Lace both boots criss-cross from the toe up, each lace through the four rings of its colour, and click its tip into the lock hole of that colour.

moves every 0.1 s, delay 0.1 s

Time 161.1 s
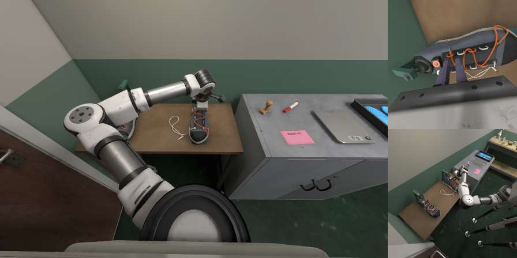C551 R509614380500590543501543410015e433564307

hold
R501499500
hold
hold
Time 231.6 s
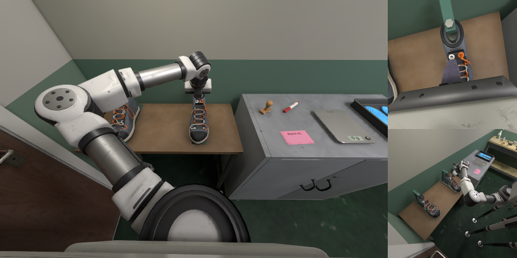C551 R504603385500590543600499501000e433549303

R500510505
R500510505
R500513505
R500515506
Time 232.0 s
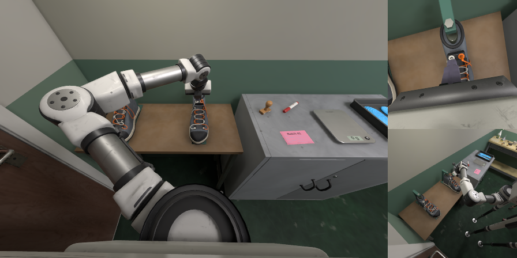C551 R504605387500590543600499501000e434551305

R500515506
hold
hold
R499506502
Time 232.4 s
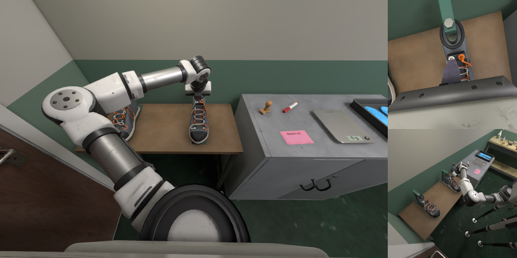C551 R504606387500590544600499501000e434551305

R499500499499500499515
R499499499
hold
hold
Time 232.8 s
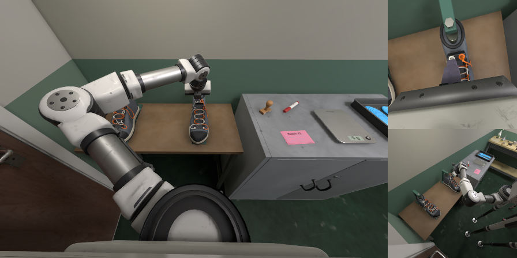C551 R504605386501590543600499501000e433550304

R501500500
hold
R500501500
R500504502
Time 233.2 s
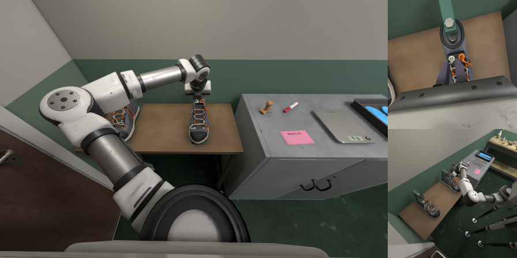C551 R504605386501590543600499501015e433551304

R500508504500500501485
R500507503
hold
hold
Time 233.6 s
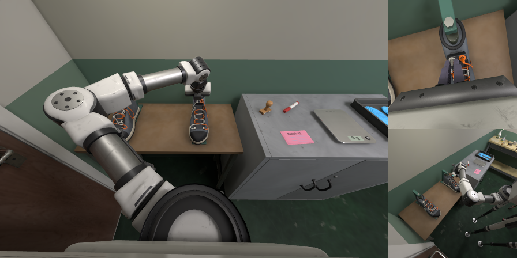C551 R504607387500590543600500501005e434551305

R501500500
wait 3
R501499500
hold
hold
R501499500500501499510
hold
hold
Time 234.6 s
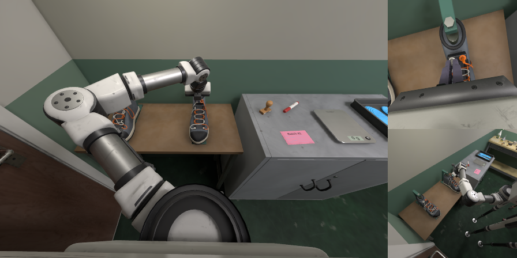C551 R504607387501590543600499501005e434552304

hold
hold
hold
R499497498
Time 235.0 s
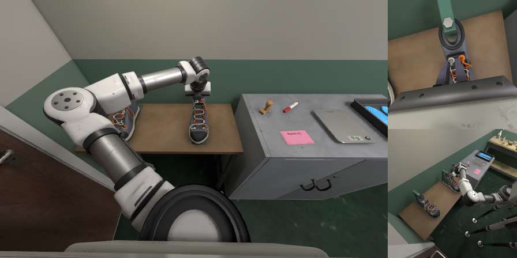C551 R504607387501590543600499500015e434552304

R500491495
R500485493
R500482491
R499484493
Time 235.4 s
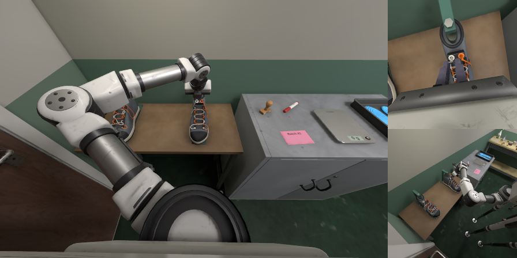C551 R504602384501590543600499500015e433549302

R499491496
R500497499
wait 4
R501500500
hold
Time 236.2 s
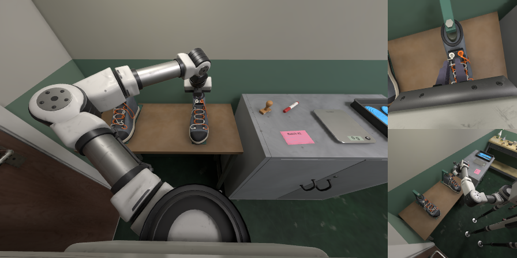C551 R504600383501590543600499500015e433548302

hold
hold
R500490489492499500540
R500478478484499500540
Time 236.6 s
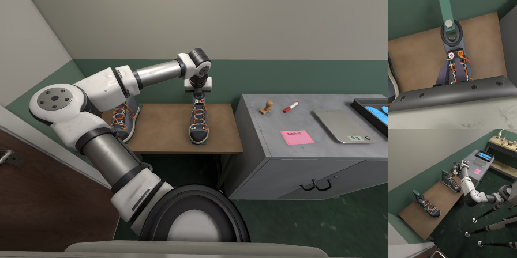C551 R504597380501593536600499501015e433547302

R501469470479500501540e509497509
R500468468476500501540e511500513
R500472471478500500540
R500476476482500500526
